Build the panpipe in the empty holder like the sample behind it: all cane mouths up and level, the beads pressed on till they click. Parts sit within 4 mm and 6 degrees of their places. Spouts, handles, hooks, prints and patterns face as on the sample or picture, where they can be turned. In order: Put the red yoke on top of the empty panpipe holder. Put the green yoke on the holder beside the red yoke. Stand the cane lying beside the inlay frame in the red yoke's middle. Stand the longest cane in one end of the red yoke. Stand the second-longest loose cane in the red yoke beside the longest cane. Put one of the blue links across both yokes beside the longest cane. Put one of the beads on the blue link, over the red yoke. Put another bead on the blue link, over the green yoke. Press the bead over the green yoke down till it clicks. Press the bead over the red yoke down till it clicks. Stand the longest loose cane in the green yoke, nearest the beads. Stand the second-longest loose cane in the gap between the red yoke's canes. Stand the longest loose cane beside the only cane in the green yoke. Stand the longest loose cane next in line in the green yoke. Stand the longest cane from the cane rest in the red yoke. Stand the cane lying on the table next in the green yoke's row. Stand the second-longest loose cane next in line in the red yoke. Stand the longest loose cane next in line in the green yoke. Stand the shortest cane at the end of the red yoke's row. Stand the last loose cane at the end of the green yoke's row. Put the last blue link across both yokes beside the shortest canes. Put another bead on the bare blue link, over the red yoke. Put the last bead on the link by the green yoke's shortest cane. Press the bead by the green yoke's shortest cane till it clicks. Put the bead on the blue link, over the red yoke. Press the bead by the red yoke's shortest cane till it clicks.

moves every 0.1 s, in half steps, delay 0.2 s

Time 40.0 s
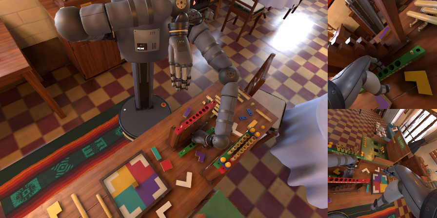C558 R524618360500600500519500402096t515488623i521606624m504606625r487607622l472604602e441581367 L570737342506599492561490421049t515486624i524422625m506422625r490460566l479461560e589650391

L499502502t500496500i500505500m500505500
Lt500496500i500505500m500505500
L498502504t500496500i500505500m500505500
L496502503t500495500i500505500m500505500
L496502503t500495500i500505500m500505500
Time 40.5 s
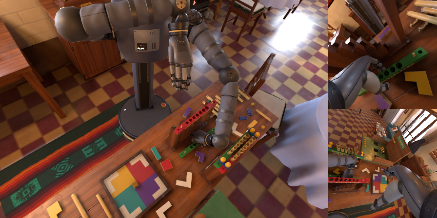C558 R524618360500600500519500402096t515488623i521606624m504606625r487607622l472604602e441581367 L570737342506599491561489421035t515480624i524430625m506430625r490460566l479461560e589650391

L496502503t500495500i500505500m500505500
Lt500495500i500505500m500505500
Lt500498500i500501500m500501500
Lt500491497i499503498m500503498r500500499l500500499
Lt501483495i499506497m500506496r500500497l500500497
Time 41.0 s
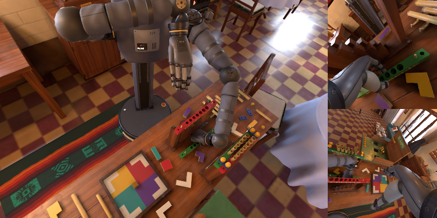C558 R524618360500600500519500402096t515488623i521606624m504606625r487607622l472604602e441581367 L569737343506599491561489421023t515475625i524436626m506436626r490460566l479461560e590649391

Lt502480494i499509497m499509496
Lt502482495r500500497l501500497
L500500500r500500497
L500494500r500500497l501500498
L501484498r500500497l500500498
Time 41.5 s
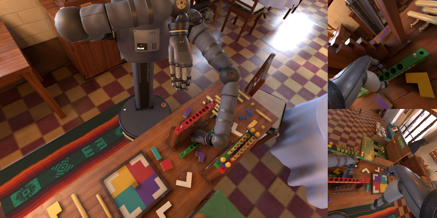C558 R524618360500600500519500402096t515488623i521606624m504606625r487607622l472604602e441581367 L569737343506599492561490421021t515473624i524436625m506436625r490460562l479460556e590650391

L504470497
L504454495r500499497l500500498
L504436495e521456503
L502422496e522448504
L501406498r499499499l500499499e526444510
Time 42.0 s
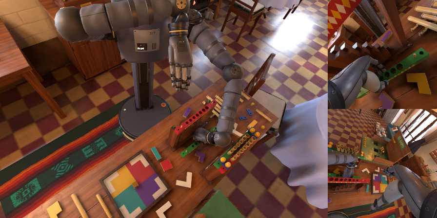C558 R524618360500600500519500402096t515488623i521606624m504606625r487607622l472604602e441581367 L570729342506599491561489421021t515473624i524436625m506436625r491460558l479460553e592646392

L500396500e525440512
L502390501e523438513
L499390502t501482495r500499499l500499499e518442513
L493390506e517446517
L487392514e516444518
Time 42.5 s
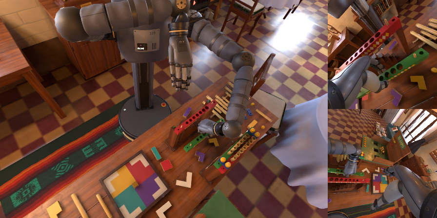C558 R524618360500600500519500402096t515488623i521606624m504606625r487607622l472604602e441581367 L570703342506599491561489421021t515473624i524436625m506436625r490459557l478459552e598631395

L477400527e517450521
L466410539502498501500e519452526
L453434553502496501500e520462529
L444460562500496500500e520472529
L444494562500496500500
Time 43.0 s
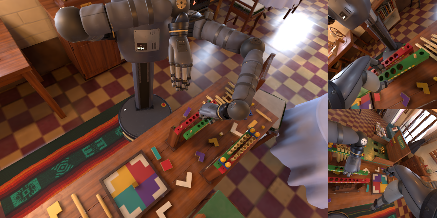C558 R524618360500600500519500402096t515488623i521606624m504606625r487607622l472604602e441581367 L564676349506599491561490422021t515473624i524437625m506436625r490458556l478459551e603618400

L451520554502496501500
L464532539502496501500
L479528521
L491518509
hold
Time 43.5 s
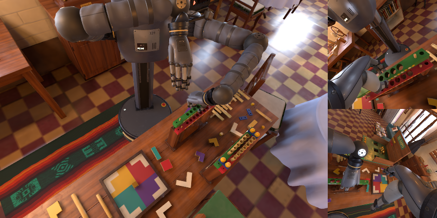C558 R524618360500600500519500402096t515488623i521606624m504606625r487607622l472604602e441581367 L552677362507599492564489424021t515473624i524437625m506436625r490458556l478459551e608616406

hold
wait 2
L500504500502500501500
L500506500504500502500
L499510502504500502500
L499514502504500502500
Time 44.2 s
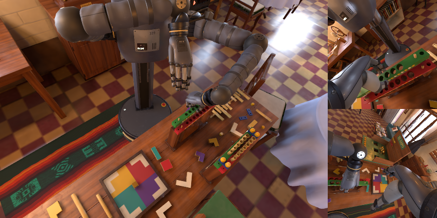C558 R524618360500600500519500402096t515488623i521606624m504606625r487607622l472604602e441581367 L552678363506600492564490424021t515473624i524437625m506436625r490458556l478459551e608617406

L499516502
L500512500
L500510500
hold
hold
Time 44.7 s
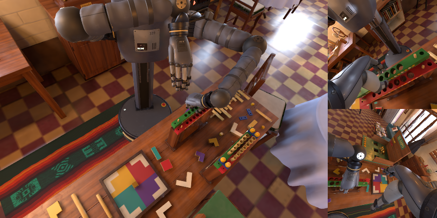C558 R524618360500600500519500402096t515488623i521606624m504606625r487607622l472604602e441581367 L552681363505600495564493424021t515473624i524437625m506436625r490458556l478459551e608619405

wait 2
L498504499
L498506499
L500510500499500502500e498492499
L500512500e500498500
L500514500e500500500
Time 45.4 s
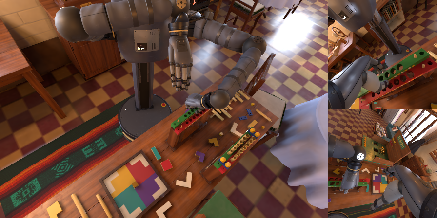C558 R524618360500600500519500402096t515488623i521606624m504606625r487607622l472604602e441581367 L551682363505600495564493424021t515473624i524437625m506436625r490458556l478459551e608619405

L500512500t502482495i498510497r500499500e500500500
L499510502e500502500
hold
hold
L500506500
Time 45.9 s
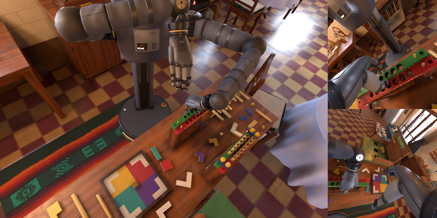C558 R524618360500600500519500402096t515488623i521606624m504606625r487607622l472604602e441581367 L551684363505600494564493424021t515473624i523437625m506436625r490457556l478459551e608619405

hold
Lt502486497i499507498m500506498
Lt500495499i500502499m500502499
Lt500501500i500499500m500499500
Lt500502500i500498500m500498500
Lt500503500i500497500m500497500
Lt500505500i500496500m500496500
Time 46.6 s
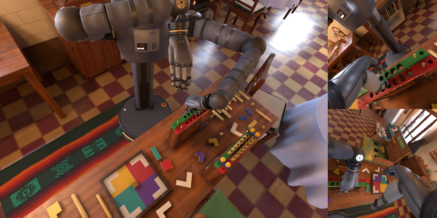C558 R524618360500600500519500402096t515488623i521606624m504606625r487607622l472604602e441581367 L551685363505600494564493424024t515474624i524435625m506435625r490457556l478459551e608620405

Lt500505500i500495500m500495500r500500503l500500503
Lt500505500r500501504l500501503
Lr500502507l501503504
Ll501502505
Lt500499500r499500503l500500503
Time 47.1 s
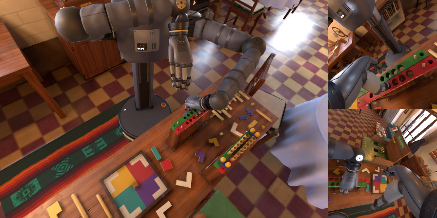C558 R524618360500600500519500402096t515488623i521606624m504606625r487607622l472604602e441581367 L551685363505600494564493424035t515480624i524429625m506429625r490458559l478459554e608620405

Lt500498500r500500502l500500503
Lr500500502
hold
Ri499500500m500493500r500499500 Lr500501501
Ri497500500m500467494r500480501l501492504 Lt500498500
Ri495500500m501445473r501448487l503463506 Lt500498501
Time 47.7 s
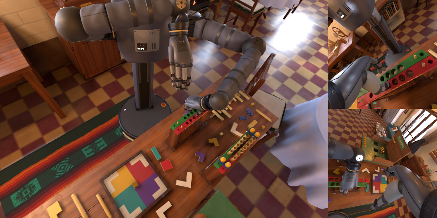C558 R524618360500600500519500402096t515488623i521606624m504606625r487607622l472604602e441581367 L551685363505600495564493424035t515479624i524429625m506429625r490459565l479461559e608620405

Rm502451457r502438457l507439486
Ri497500500m502474462r502460448l506448460
Rr502488462l504475456
Rm500497492r501499488l500497472
Rm500500494r500500498l500500492 Lt501499499
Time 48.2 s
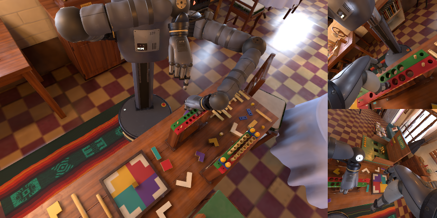C558 R524618360500600500519500402072t515488623i516605624m506544582r490540575l479539578e441581367 L551685363505600494564493424034t515478625i524429625m506429625r490460566l479461559e608620405

Rm500500496r500500498l501500498
Rr500500498l501500498 L500496500
Rr500500498 L503488504
L510470511
L519456520
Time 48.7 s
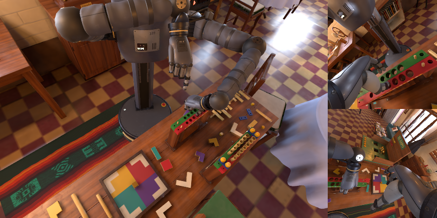C558 R524618360500600500519500402072t515488623i515605624m506543574r490540568l479538561e441581367 L552684363505600495564493424033t515477624i524429625m506429625r490460566l479461559e608620405

L533442533t499501500
L543434544e532470559
L552430550e531470565
L552430553
L550436550
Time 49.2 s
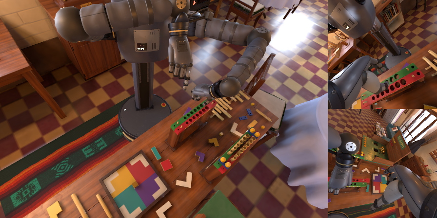C558 R524618360500600500519500402072t515488623i515605624m506543574r490540567l479538560e441581367 L560670371504600494564493424034t515478624i524429625m506429625r490460566l479461559e613615414

L544444543
L532462530
L520476518
L507490508
L501498503
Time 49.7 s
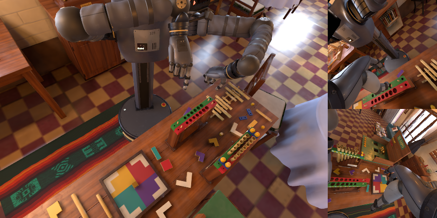C558 R525618360500600500519500402072t515488623i515605624m506543574r490540567l479538560e441581367 L571655382504600494564493424034t515478624i524429625m506429625r490460566l479461559e620612430

hold
hold
R500502500
R497502488501504498500
R489506453502514492500
R473512406502526481500e459518483
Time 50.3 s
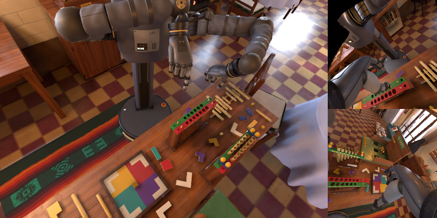C558 R524618360500600500519500402072t515488623i515605624m506543574r490540567l479538560e441581367 L572654383505600495564493424034t515478624i524429625m506429625r490460566l479461559e620612431

R451520358501540474500e437526479
R421532320499552469500e420536478
R384548294497560468500e405548480
R346568285495566469500e397556485
R311586295492568474500e392560494
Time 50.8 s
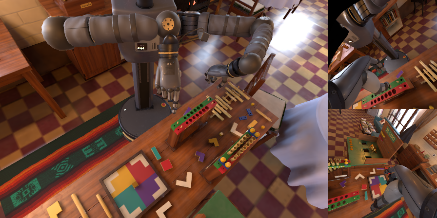C558 R515622331517598498491500400072t515488623i515605624m506543574r490540567l479538560e429587362 L572654383504600494564493424034t515478624i524429625m506429625r490460566l479461559e620612431

R286598319490564480500e396558505
R278604355491558487500e404558513
R293598395491550491500e419546517
R327580431491540496500
R377556461494528499500
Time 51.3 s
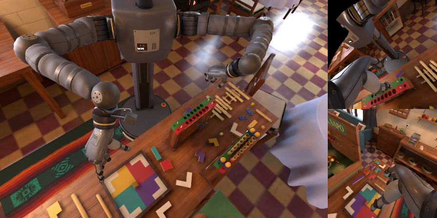C558 R466644281531592478438502421072t515488623i515605624m506543574r490540567l479538560e402603362 L571654382505600495564493424034t515478624i524429625m506429625r490460566l479461559e620612431

R435532483497514501500
R480512495
R500504500
hold
L500502500
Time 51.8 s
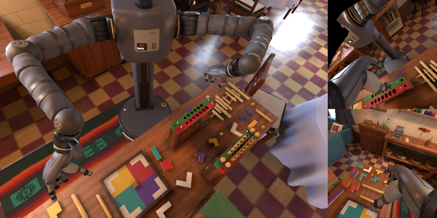C558 R438656271528591468423501436072t515488623i515605624m506543574r490540567l479538560e392610365 L571654383505600495564493424034t515478624i524429625m506429625r490460566l479461559e620612431

hold
hold
R502502501
hold
hold
hold
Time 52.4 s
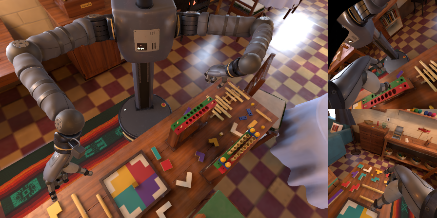C558 R438656271527591468423500436072t515488623i515605624m506543574r490540567l479538560e392610365 L572654383505600495564493424034t515478624i524429625m506429625r490460566l479461559e620612431

R500516500t500502501i500498501
R500532500t500504501i500492501
R500558500t500512501i500489501
R500582500t500514501i500489500
R497602501i500493499
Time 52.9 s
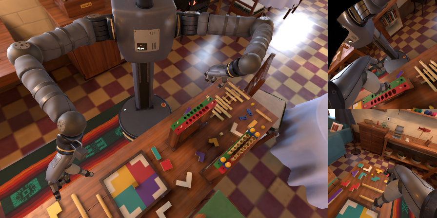C558 R438661271527591468423500436066t515490624i515598626m506543574r490540567l479538560e392611364 L572654383505600495564493424034t515478624i524429625m506429625r490460566l479461559e620612431

R500608500i500490500e506536492
R500612500t500504498i500488500e511538490
R500612500t500509500i500489500e518544486
R499614502t500511500i500489500e516546490
R500612500t500511500i500488500
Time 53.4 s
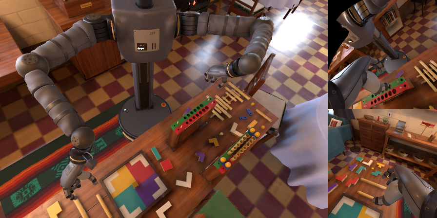C558 R438688271527591468423500436041t515506624i515581626m506543574r490540567l479538560e394621362 L572654383505600495564493424034t515478624i524429625m506429625r490460566l479461559e620612431

R500612500t500509500i500494500
R499610502t500509500i500495500
R499604502t500499500r500500499
R500592500t501512497i502483496m500500498r500501498l500501498
R500566500t500503500i500499500m500501500r500501500l500501500
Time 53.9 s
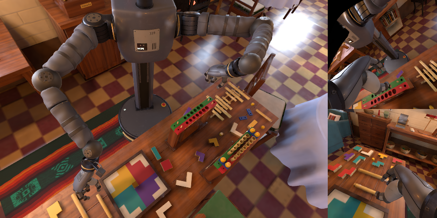C558 R438717271527591468423500436020t515521625i515569626m506543574r490540567l479538560e400636359 L572654382505600495564493424034t515478624i524429625m506429625r490460566l479461559e620612431

R502542501t500504500m500500501
R500520500m500500501l500500501
hold
hold
hold
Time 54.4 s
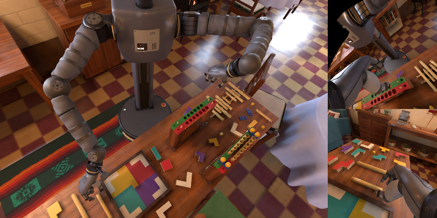C558 R438730271527591468423500436015t515526624i515567626m506544575r490541566l479539560e405645359 L572654383505600495564493424034t515478624i524429625m506429625r490460566l479461559e620612431

R497508501
R496518500
R496532500
R497542501t500504500i500495500
R497542501i500494500
R500538500t499504500i500493499
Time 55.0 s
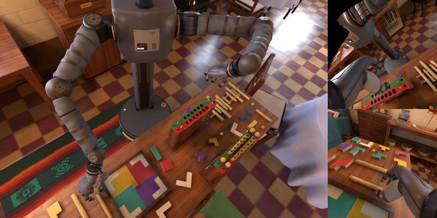C558 R437734271527591468423500436014t516526624i515567626m506544574r490541566l479539560e406647359 L572654383505600495564493424034t515478624i524429625m506429625r490460566l479461559e620612431

R500526500t499504500i500493499
R500516500
Rt500499500i500499500
R499506502500502500500t501505499i501497499m500500499r500500499l500500499
Rt500509497i501493497m500500497r500500497l500500497
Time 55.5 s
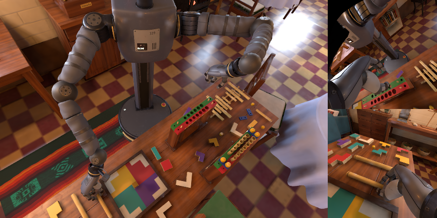C558 R437741271527591468423500436006t515530625i516559625m506544574r490541566l479539560e409652359 L572654383505600494564493424034t515478624i524429625m506429625r490460566l479461559e620612431

R500506500t500511497i501490497l501500497
R500504500i501491497m500500497r500500497
R500498500i501490497m500500497r500500497l501501498
R500488500t500509498i501492497m500500497r500500497l500500498
R504472502t500505499i501495499m500500497r500500497l500500498
